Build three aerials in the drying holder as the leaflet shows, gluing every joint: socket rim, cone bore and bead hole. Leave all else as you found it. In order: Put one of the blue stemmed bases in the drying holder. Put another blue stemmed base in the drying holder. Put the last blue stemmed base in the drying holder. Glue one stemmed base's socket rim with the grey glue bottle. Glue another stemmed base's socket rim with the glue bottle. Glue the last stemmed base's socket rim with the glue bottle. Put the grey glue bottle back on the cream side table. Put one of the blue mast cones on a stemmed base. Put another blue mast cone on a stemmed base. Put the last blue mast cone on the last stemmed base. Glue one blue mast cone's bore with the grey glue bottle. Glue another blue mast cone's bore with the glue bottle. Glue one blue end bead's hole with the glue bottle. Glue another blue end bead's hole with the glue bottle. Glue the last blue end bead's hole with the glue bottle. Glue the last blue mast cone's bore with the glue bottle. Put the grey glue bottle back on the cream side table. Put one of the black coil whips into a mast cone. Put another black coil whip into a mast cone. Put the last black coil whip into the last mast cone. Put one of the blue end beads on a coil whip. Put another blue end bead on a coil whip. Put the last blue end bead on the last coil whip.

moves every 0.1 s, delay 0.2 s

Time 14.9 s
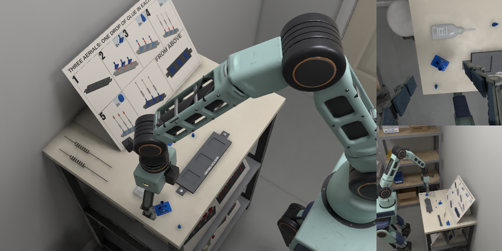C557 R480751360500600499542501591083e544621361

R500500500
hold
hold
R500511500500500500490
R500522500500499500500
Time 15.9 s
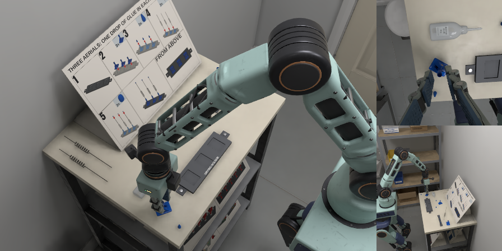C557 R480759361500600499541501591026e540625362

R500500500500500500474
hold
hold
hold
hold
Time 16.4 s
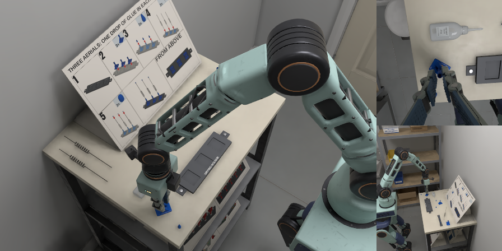C557 R480759361500600499541501591009e540625362

hold
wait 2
R501489501500501500500
R503478503500504500500
R510471511500514500500
R517471520500524499500
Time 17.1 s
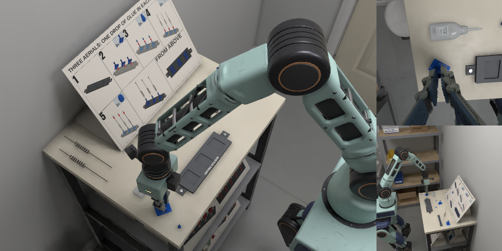C557 R480756361500600499543501590008e543623362

R521477524500530499500
R522485526500532499500
R522495526500532499500
R522504526500532500500
R521516525501531500500
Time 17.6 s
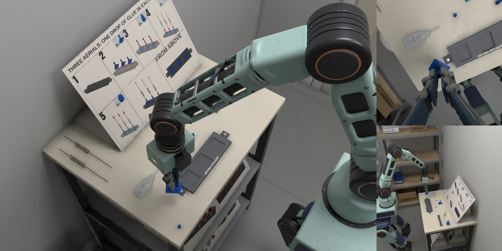C557 R490744373499600499581501559008e555615361

R519524522501528499500
R511523513500517499500
R504518505500506500500
R501512500
R500507500
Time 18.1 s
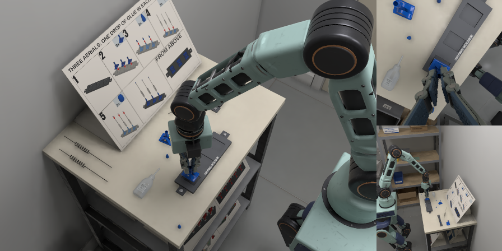C557 R499753383500600499599500517008e552617364

R500503500
hold
hold
hold
hold
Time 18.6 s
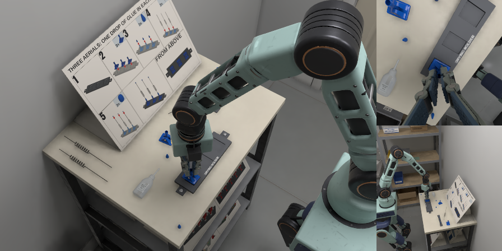C557 R499756383500600499599501517008e551618364

R500500500500500501500
hold
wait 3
R500502500
R500504500
R500504500
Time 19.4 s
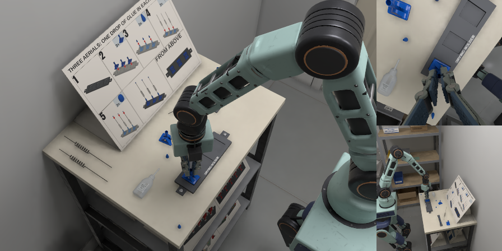C557 R499756383499600499598502517008e551618364

R500503500
hold
R500500500
hold
hold
hold
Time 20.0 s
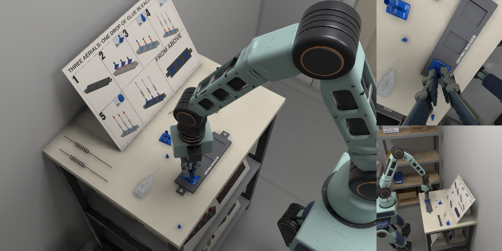C557 R499758383499600499598502517008e550618365

hold
hold
R500500500500500500522
hold
hold
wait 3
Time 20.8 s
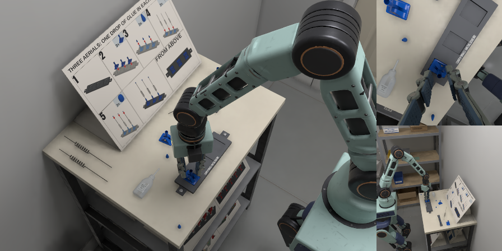C557 R499758383499600499598502517030e550618365

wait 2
R500490501
R498480503500499500506
R492473514500498500500
R486473526500496500500
R480481537500494500500
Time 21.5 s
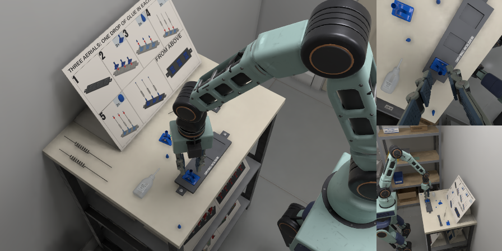C557 R497750386498600499598502519036e554616364

R477491543500493500500
R475500546500492500500
R476504545501492500500
R481507536501494500500
R486510525501496500500
